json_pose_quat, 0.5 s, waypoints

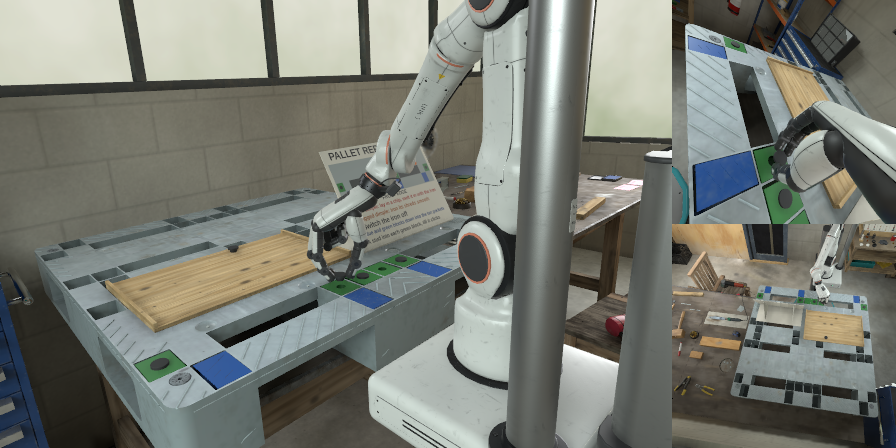R 460 -13 1015, 1 0 -100, 70 71 0, 22, tips 21 44 176, 33 87 177, 9 87 178, -14 61 80, -31 59 72. Base. Camera -250 589 1396, 73 -62 -28, -66 -75 -6
{"arm": {"position": [0.460, -0.013, 1.015], "rotation": [0.003, 0.378, 0.926, 0.001], "gripper": 0.022, "thumb": [0.021, 0.044, 0.176], "index": [0.033, 0.087, 0.177], "middle": [0.009, 0.087, 0.178], "ring": [-0.014, 0.061, 0.080], "little": [-0.031, 0.059, 0.072]}, "base": [0.000, 0.000, 0.000]}

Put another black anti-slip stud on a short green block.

{"arm": {"position": [0.456, -0.012, 1.007], "gripper": 0.007, "thumb": [0.021, 0.055, 0.173], "index": [0.032, 0.081, 0.176], "middle": [0.009, 0.082, 0.176], "ring": [-0.014, 0.062, 0.079], "little": [-0.030, 0.059, 0.073]}}
